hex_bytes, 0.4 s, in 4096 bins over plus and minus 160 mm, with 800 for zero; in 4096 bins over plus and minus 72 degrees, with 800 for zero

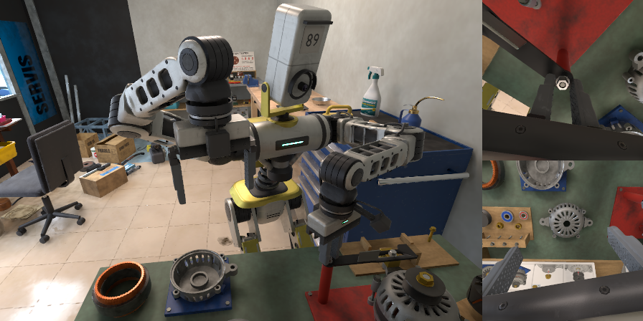R -50 235 392, 0 100 0, 94 0 34, 110. L 180 438 434, 0 100 0, -84 0 -54, 21. Base. Camera 594, -1 42 91, 100 3 0

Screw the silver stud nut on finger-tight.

8008008008008008000008008008007FF804409FFC800800800
